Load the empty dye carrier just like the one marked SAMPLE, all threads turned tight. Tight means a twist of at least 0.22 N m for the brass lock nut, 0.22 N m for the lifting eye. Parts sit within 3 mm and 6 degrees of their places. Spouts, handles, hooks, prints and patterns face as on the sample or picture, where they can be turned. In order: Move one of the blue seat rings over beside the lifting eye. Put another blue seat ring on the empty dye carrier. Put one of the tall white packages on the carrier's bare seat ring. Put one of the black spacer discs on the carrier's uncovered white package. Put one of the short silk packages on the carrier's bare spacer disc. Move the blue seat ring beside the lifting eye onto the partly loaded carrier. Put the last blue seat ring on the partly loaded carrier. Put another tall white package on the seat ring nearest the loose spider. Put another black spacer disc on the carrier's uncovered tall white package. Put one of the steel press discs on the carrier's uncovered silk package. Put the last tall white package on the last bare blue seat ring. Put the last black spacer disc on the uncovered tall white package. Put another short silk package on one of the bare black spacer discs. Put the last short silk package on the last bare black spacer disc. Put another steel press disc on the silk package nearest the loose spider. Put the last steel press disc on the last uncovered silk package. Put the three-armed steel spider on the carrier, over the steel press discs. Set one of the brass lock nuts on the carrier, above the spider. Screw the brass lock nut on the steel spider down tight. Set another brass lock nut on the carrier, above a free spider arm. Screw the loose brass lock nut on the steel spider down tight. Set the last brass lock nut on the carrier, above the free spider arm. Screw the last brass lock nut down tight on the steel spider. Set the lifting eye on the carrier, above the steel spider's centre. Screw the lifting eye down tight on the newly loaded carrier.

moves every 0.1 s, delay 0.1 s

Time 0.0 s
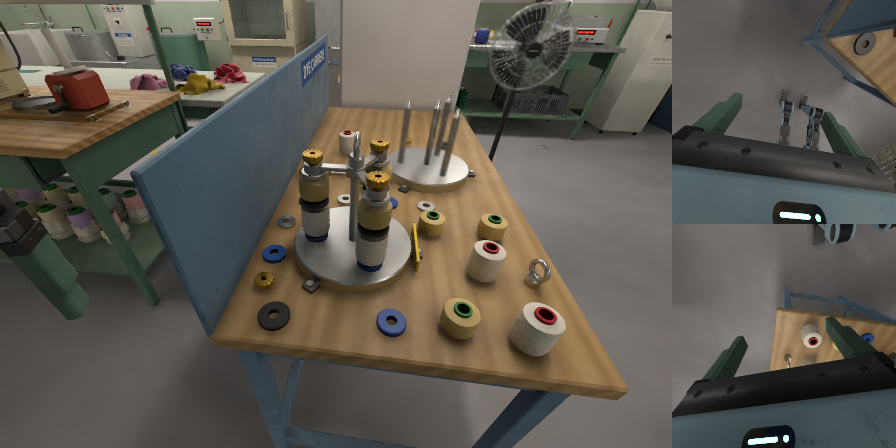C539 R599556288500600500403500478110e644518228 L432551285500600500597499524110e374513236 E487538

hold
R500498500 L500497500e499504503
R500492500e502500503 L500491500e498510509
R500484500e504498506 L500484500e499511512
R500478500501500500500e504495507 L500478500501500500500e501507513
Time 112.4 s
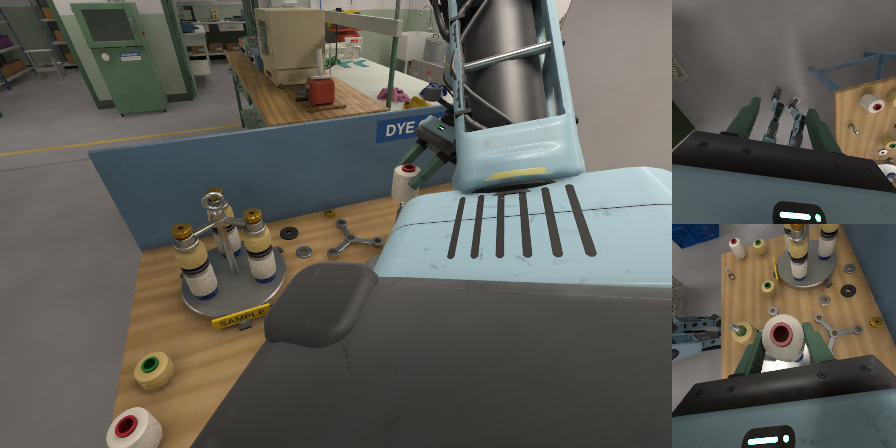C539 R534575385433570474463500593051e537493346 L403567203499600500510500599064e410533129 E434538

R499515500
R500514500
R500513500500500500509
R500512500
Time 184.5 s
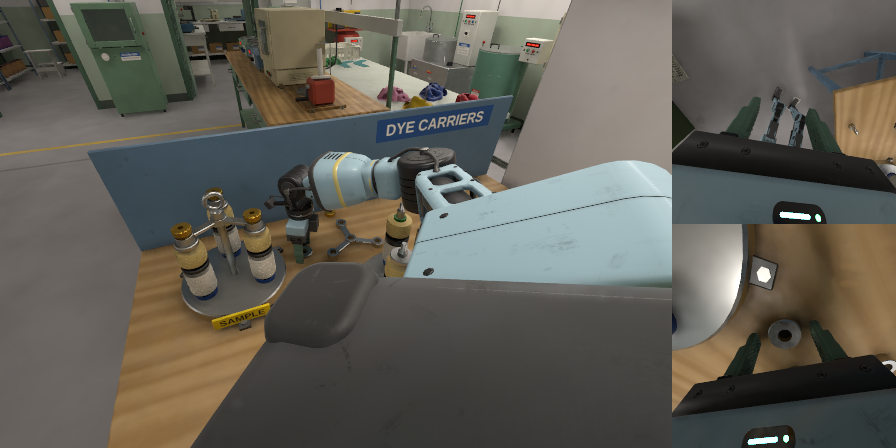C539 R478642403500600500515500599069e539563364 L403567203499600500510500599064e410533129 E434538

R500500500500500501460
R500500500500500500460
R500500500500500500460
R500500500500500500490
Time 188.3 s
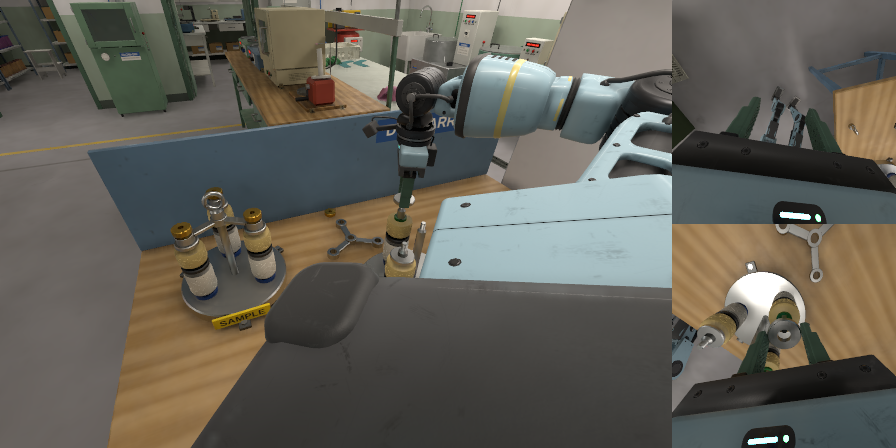C539 R537589386500600500515500599045e596530336 L403567203499600500510500599064e410533129 E434538

R500514500
R500513500
R499513500
R500512500
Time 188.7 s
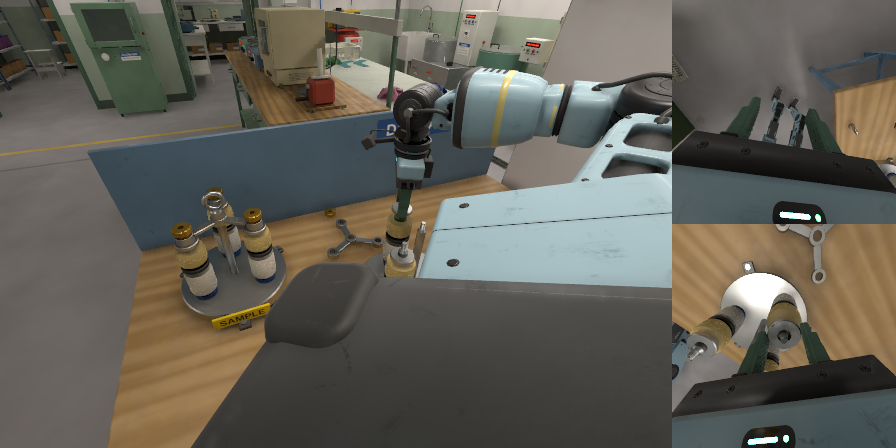C539 R537595386500600500515500599045e595530337 L403567203499600500510500599064e410533129 E434538

R500511500
R500506499
hold
hold
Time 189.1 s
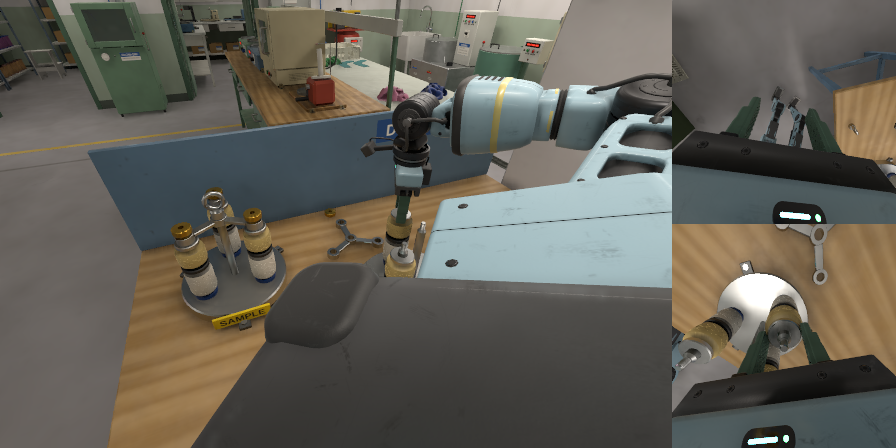C539 R537598386500600501515499599045e595530337 L403567203499600500510500599064e410533129 E434538

hold
R500500500500500500500
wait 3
R500500500500500500514
hold
hold
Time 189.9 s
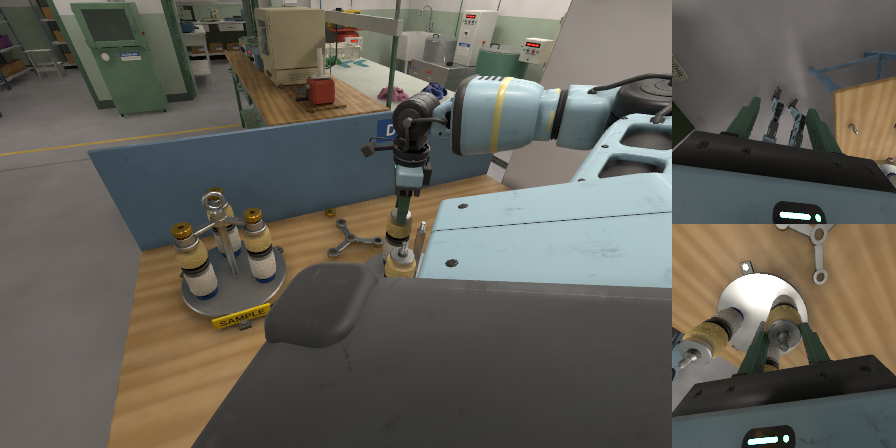C539 R537598386500600501515499599045e595530337 L403567203499600500510500599064e410533129 E434538

hold
hold
hold
R495496502499500500500
R488492504
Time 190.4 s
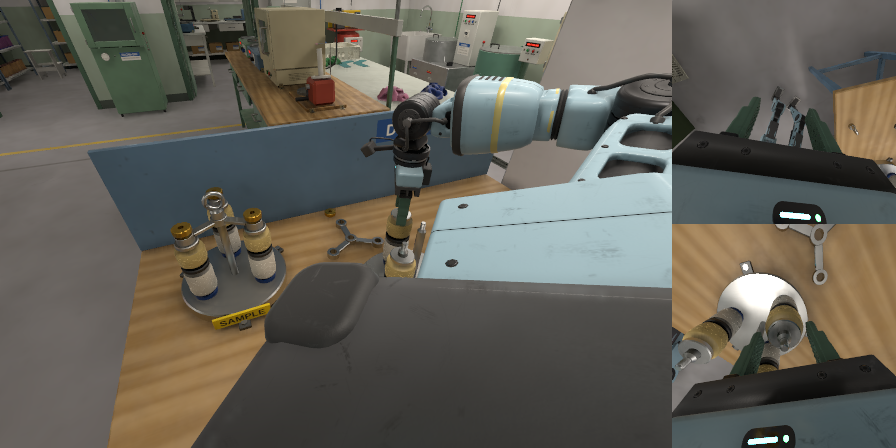C539 R537598386500600501515499599059e595530337 L403567203499600500510500599064e410533129 E434538

R474493509500501502500
R462496513501503504500
R453498516501506506500
R449500518502508509500
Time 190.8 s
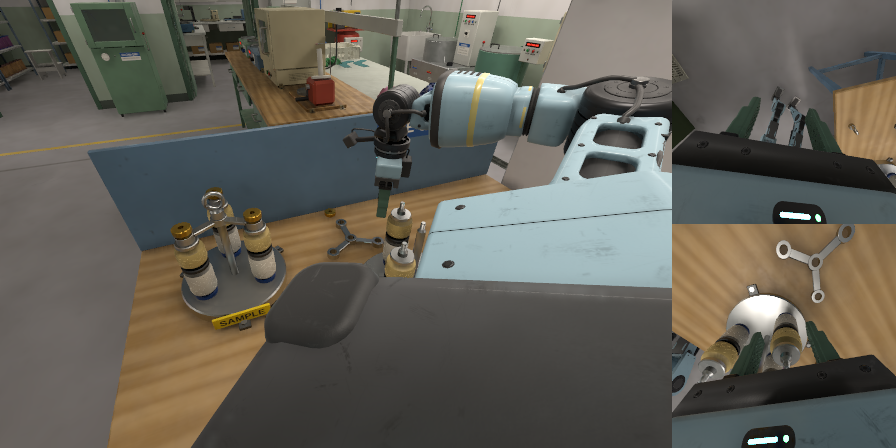C539 R524595391496600501518500598059e589532343 L403567203499600500510500599064e410533129 E434538

R447501519503508510500
R448502519503509510500
R448503518503509510500
R448503519504509511500
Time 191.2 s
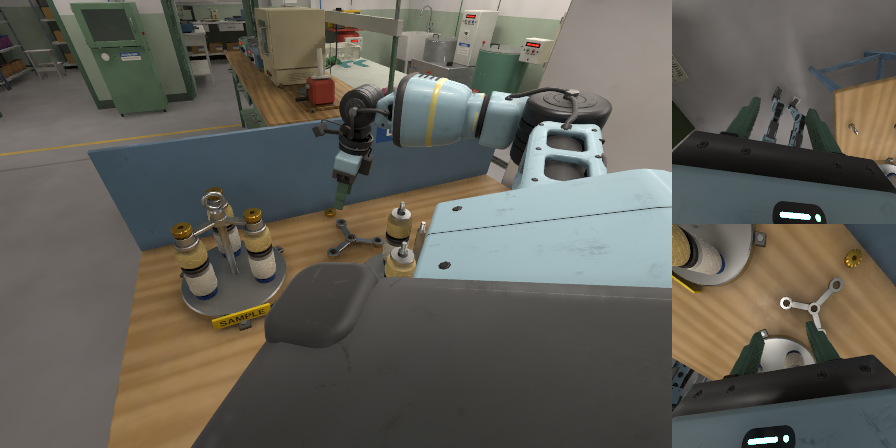C539 R502596399482598505531500595059e577538353 L403567203499600500510500599064e410533129 E434538

R448504519504508510500
R449504519504508510500
R449505519505509510500
R449506519506509510500
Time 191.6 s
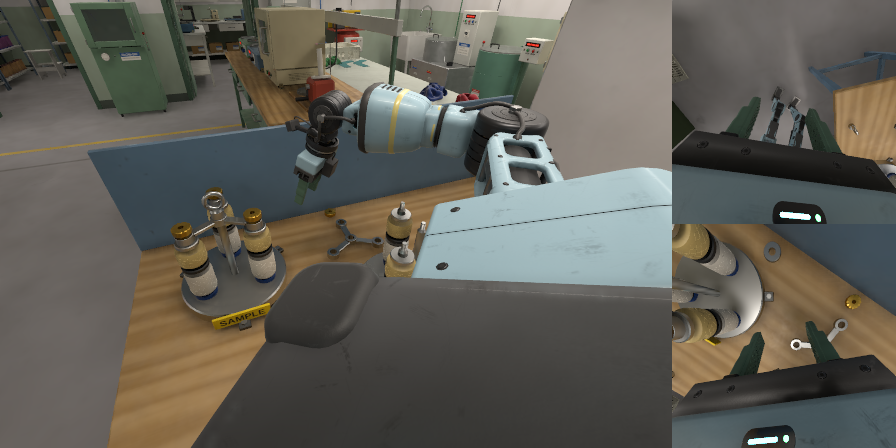C539 R479598407469594514542501591059e564545360 L403567203499600500510500599064e410533129 E434538

R449507519506509510500e467514509
R450508520506509509500
R450509520506509509500
R451513519506508509500
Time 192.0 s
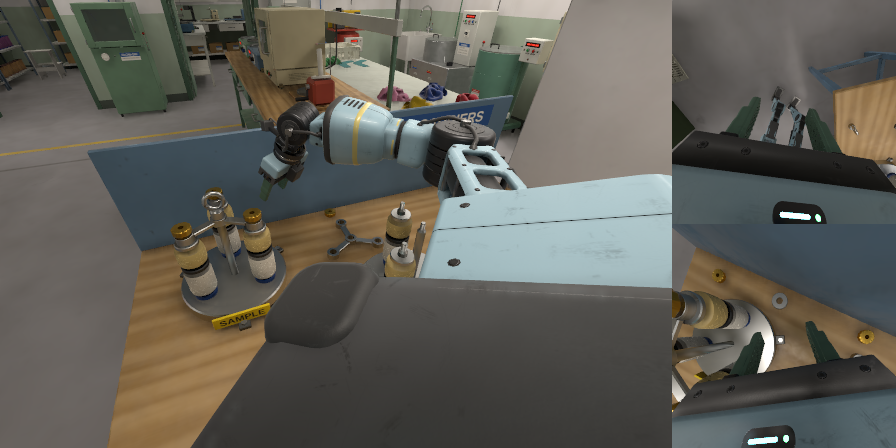C539 R457601415460588526554500584059e549552364 L403567203499600500510500599064e410533129 E434538

R456518517505506507500
R464522514504504504500
R479523509503503502500
R492519504
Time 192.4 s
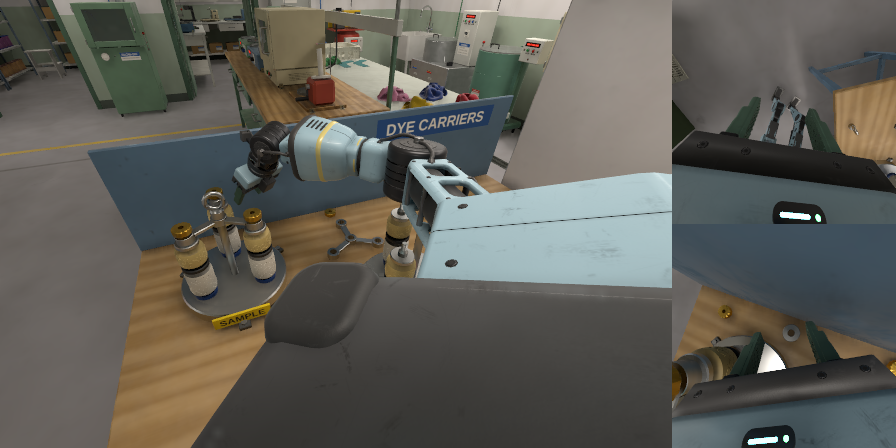C539 R440609422455582534561501579059e533559364 L403567203499600500510500599064e410533128 E434538

R500511501
hold
R501500501
hold
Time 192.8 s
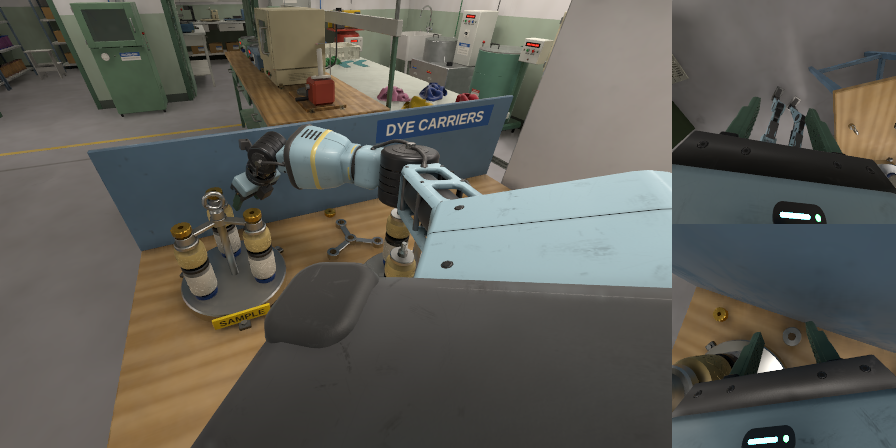C539 R439613422455582535561500579059e530562364 L403567203499600500510500599064e410533129 E434538

hold
R500500500
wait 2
Re500495501
Re499491502
Re499489502
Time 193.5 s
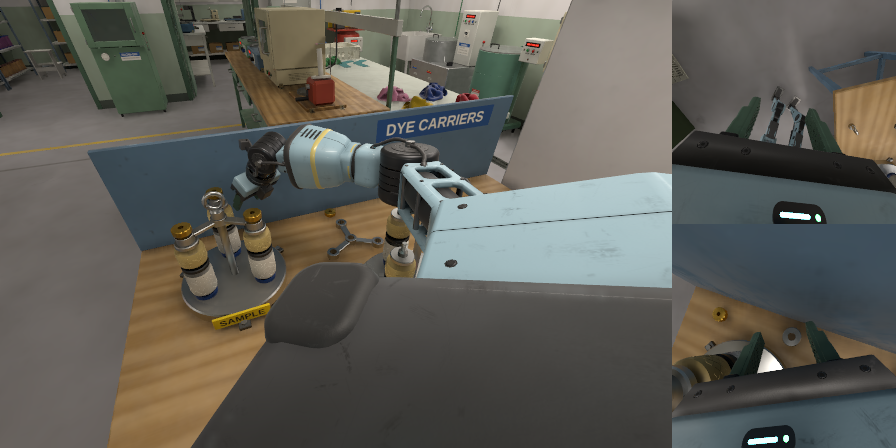C539 R439613422455582535561500579059e530561364 L403567203499600500510500599064e410533128 E434538

hold
Re499490501
hold
Re499489501
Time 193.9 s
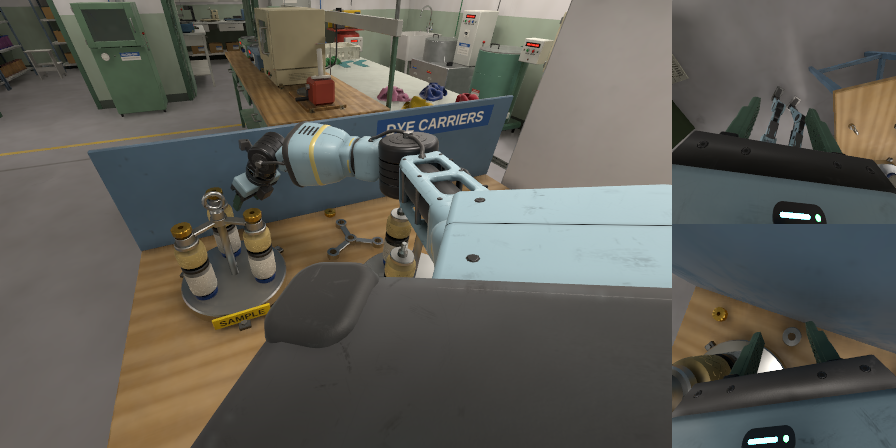C539 R439613422455582535561500579059e530557365 L403567203499600500510500599064e410533129 E434538

Re498489501
hold
Re500494500
hold
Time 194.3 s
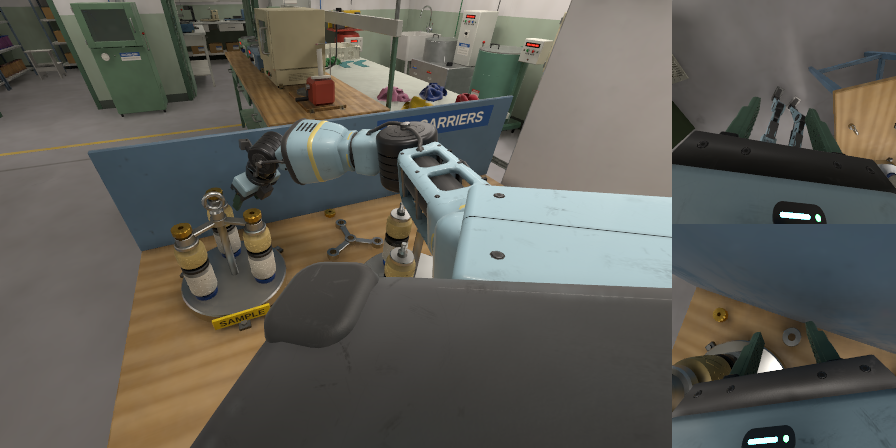C539 R439613422455582535561500579059e529553365 L403567203499600500510500599064e410533129 E434538

hold
hold
hold
R499509501
R499518502
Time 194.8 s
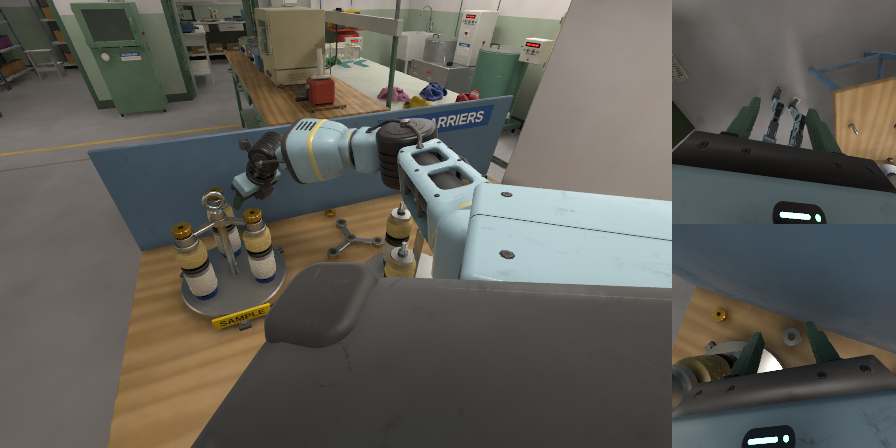C539 R439613422455582535561500579059e529552365 L403567203499600500510500599064e410533129 E434538

R498528503
R497532503
R498535502
R498535502
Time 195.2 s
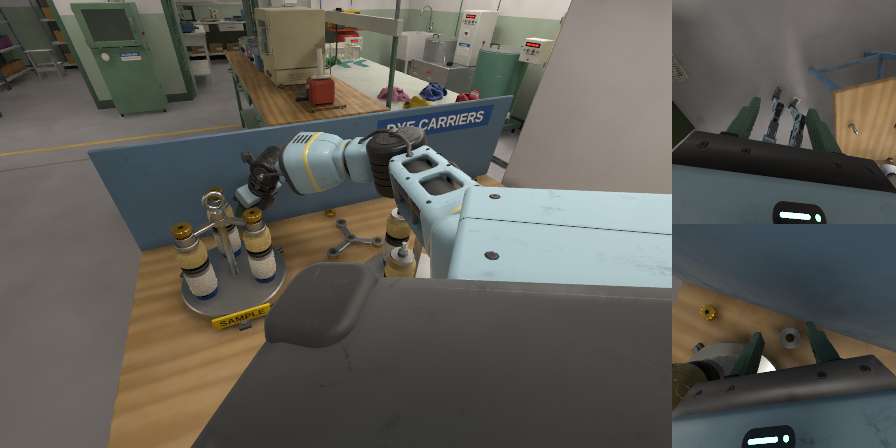C539 R439624424455582535561500579059e525556364 L403567203499600500510500599064e410533129 E434538

R499532502
R500528501
R500521500
R500514500
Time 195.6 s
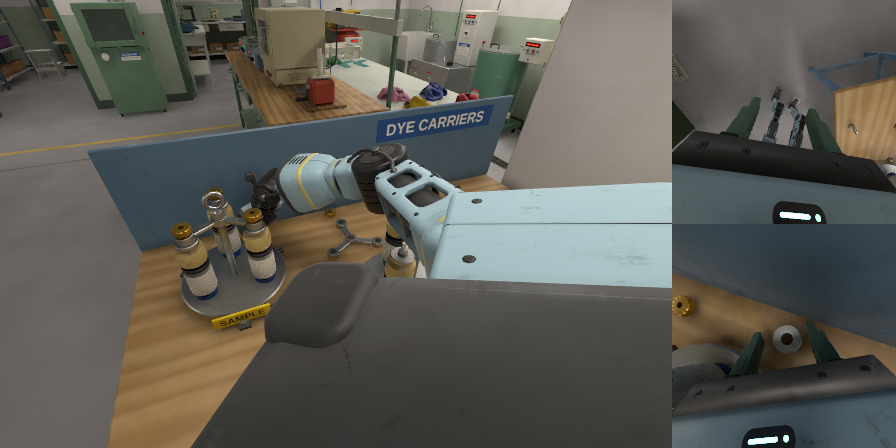C539 R438637424455582535561500579059e520563363 L403567203499600500510500599064e410533129 E434538

R500506500
hold
R500500500499500500500
R500500500499500500460
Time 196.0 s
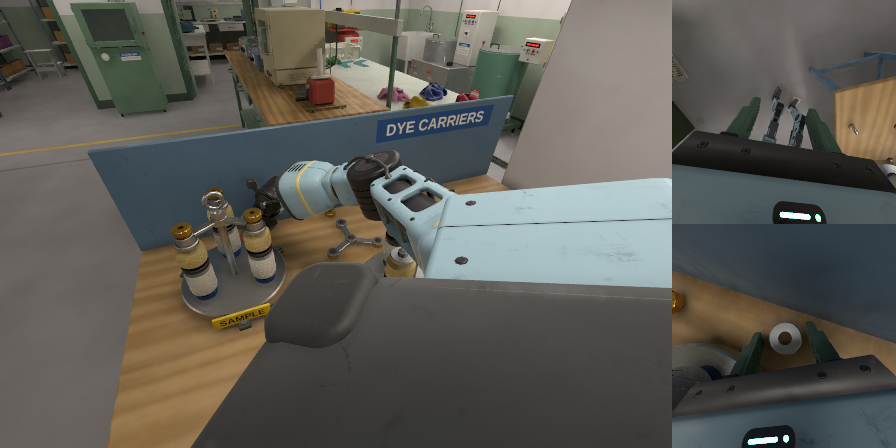C539 R438641424455582535561500579059e519565362 L403567203499600500510500599064e410533129 E434538

R500500500500500500460
R500500500500500500460
R500500500500500500460
R500500500500500500490
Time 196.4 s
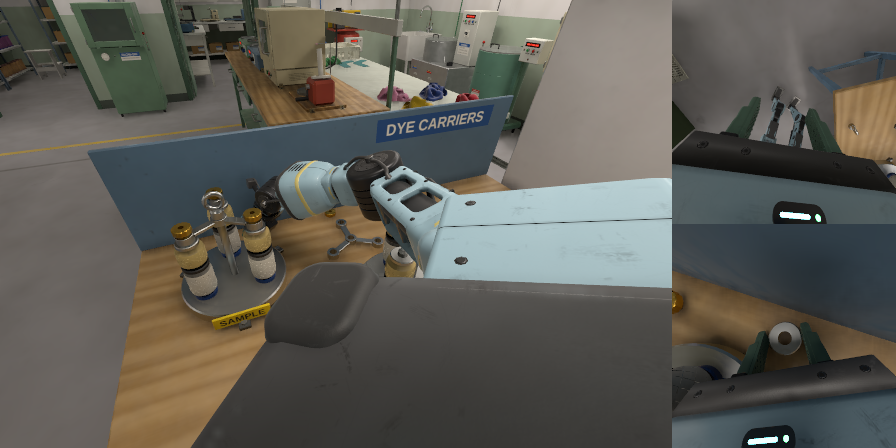C539 R438641424455582535561500579045e519565362 L403567203499600500510500599064e410533129 E434538

R500500500500500500490
R500500500500500500490
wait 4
R505491498
R511482495500499500500
R522473490500496500500
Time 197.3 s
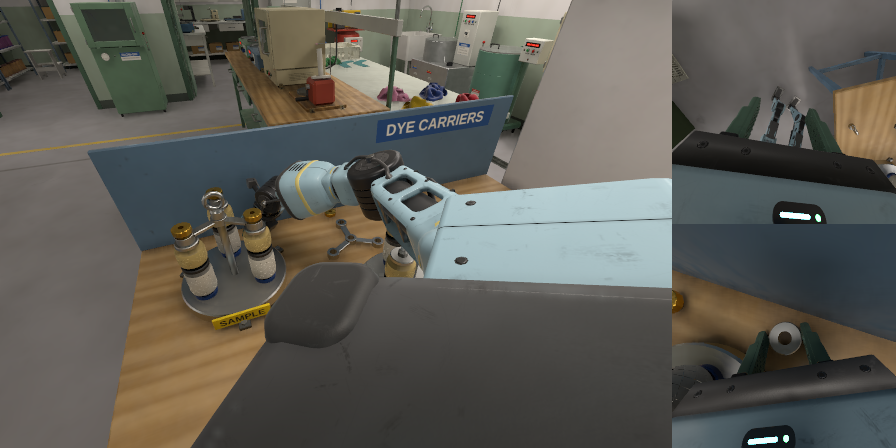C539 R439640424455582535561500579045e520564362 L403567203499600500510500599064e410533128 E434538

R533469485500493500500
R539466482500488500500
R539468480500483500500
R538469480500481500500
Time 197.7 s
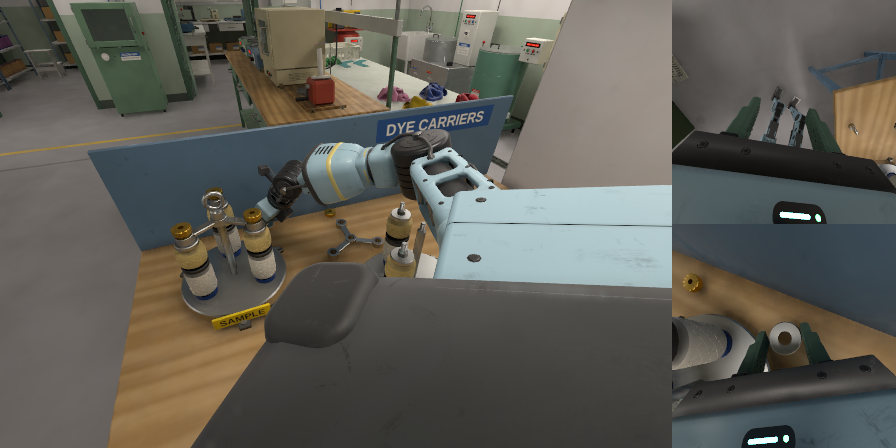C539 R451628418452582531553500585045e540556365 L403567203499600500510500599064e410533129 E434538

R538470480499480500500
R538470480499480500500
R539471479500480500500
R540472479500479500500
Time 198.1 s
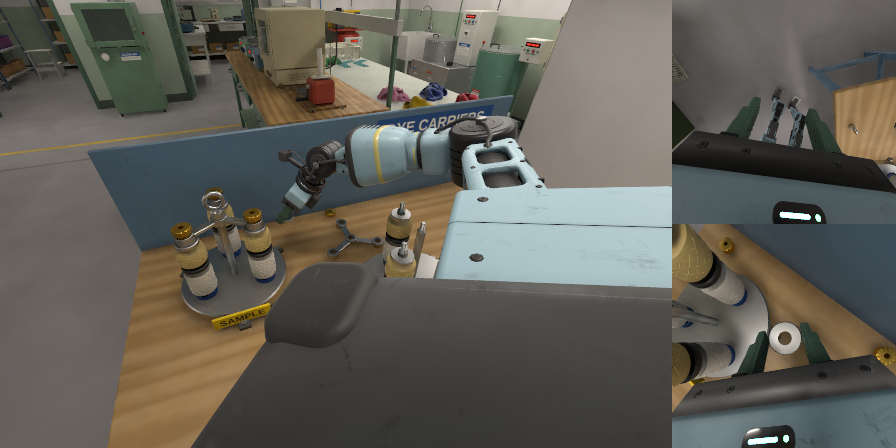C539 R468615410445582516527500596045e560549361 L403567203499600500510500599064e410533128 E434538

R540472480499479501500e535493485
R540472480499480501500e533498483
R540472479500480500500
R541473479500479500500
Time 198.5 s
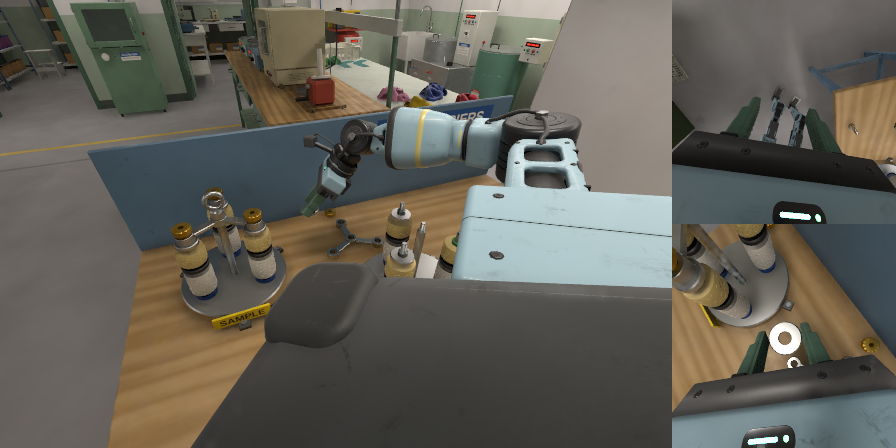C539 R485603401442582499498500600045e576546354 L403567203499600500510500599064e410533128 E434538

R541473479500479500500
R542473480500480500500
R543474480499480500500e519502485
R543474479499480500500
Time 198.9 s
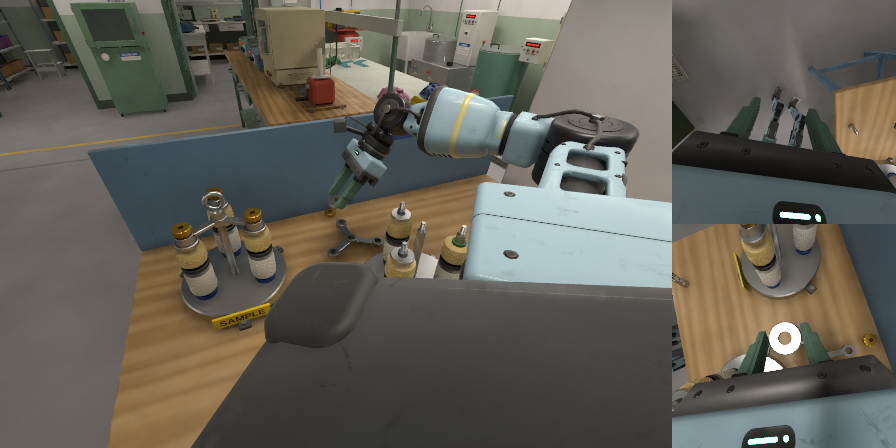C539 R502592392445582483470499595045e587544347 L403567203499600500510500599064e410533128 E434538

R543475479500480500500
R544476479500479500500
R545477479499479500500
R546478479499480500500
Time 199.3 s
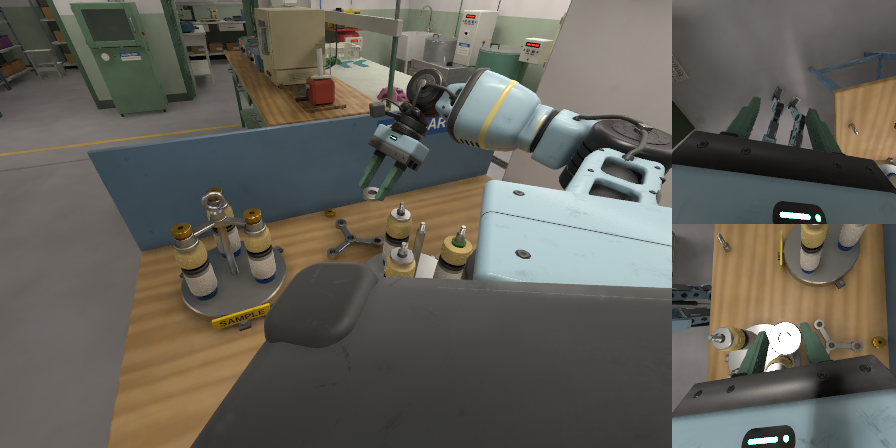C539 R521581383453582468443500582045e594545340 L403567203499600500510500599064e410533129 E434538

R547480479499480500500e513489484
R548483479500479500500e513476481
R548486478500479500500e512469479
R549493478499481500500e511467476
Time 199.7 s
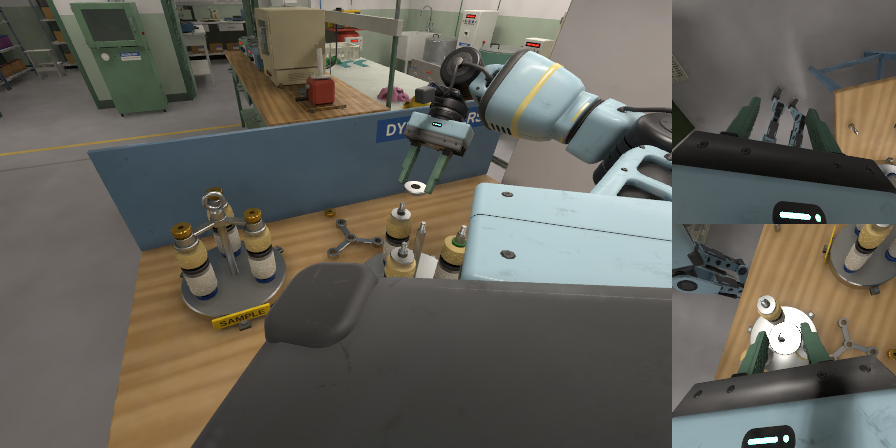C539 R541573373464582455422500562045e600539333 L403567203499600500510500599064e410533128 E434538

R548503479499484500500e509467475
R537518484499488500500e505472480
R524530489500493500500e504487489
R512532495
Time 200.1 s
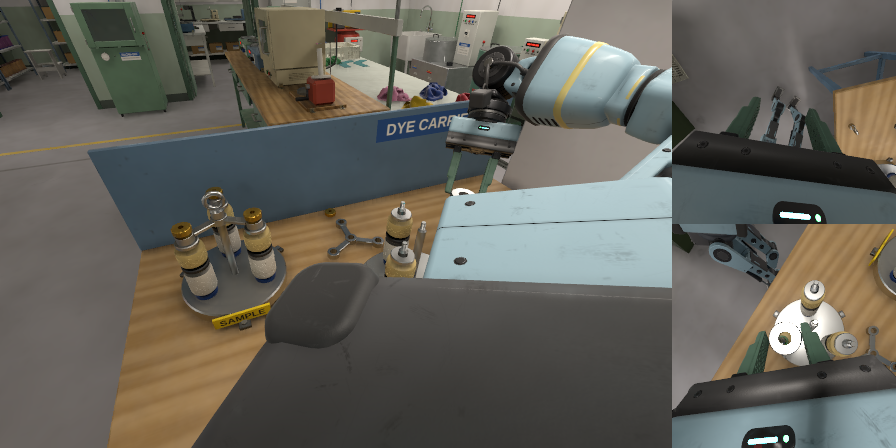C539 R560574365476582448409500542045e604526323 L403566203499600500510500599064e410533129 E434538

R504525499500499500500
R500514500
hold
hold
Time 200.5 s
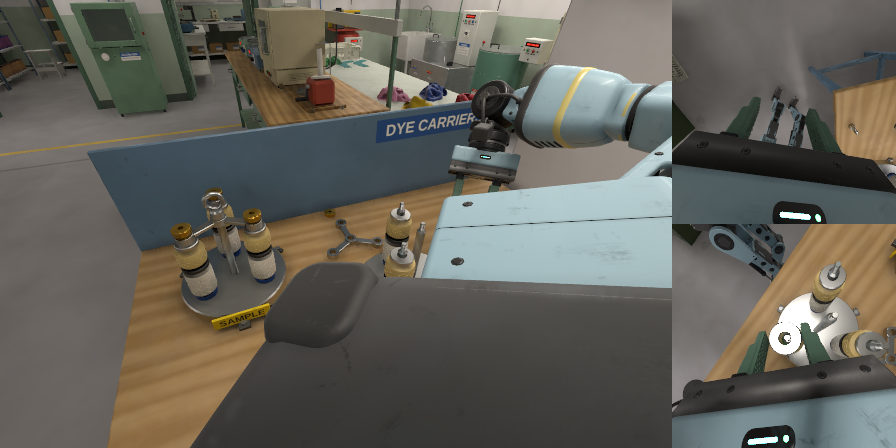C539 R563585363477582447408500540045e604527323 L403567203499600500510500599064e410533128 E434538

hold
hold
R500506500
R499512500
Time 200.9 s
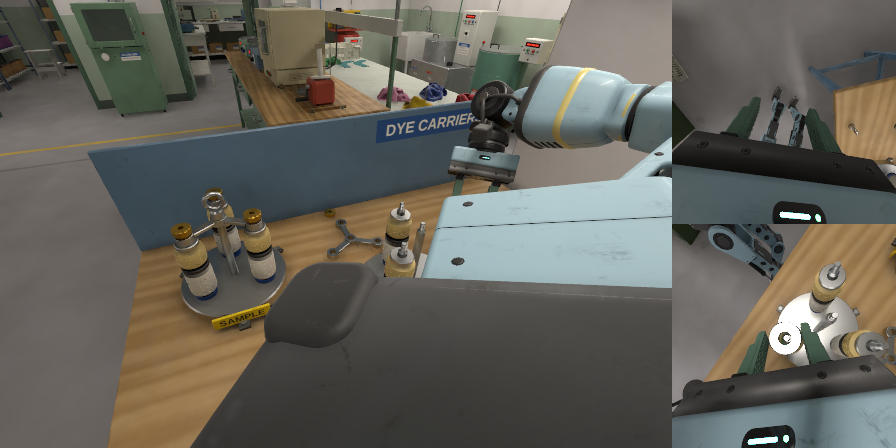C539 R563586363477582447408500540045e604527323 L403567203499600500510500599064e410533129 E434538

R499515500
R500514500
R500513500
R500512500
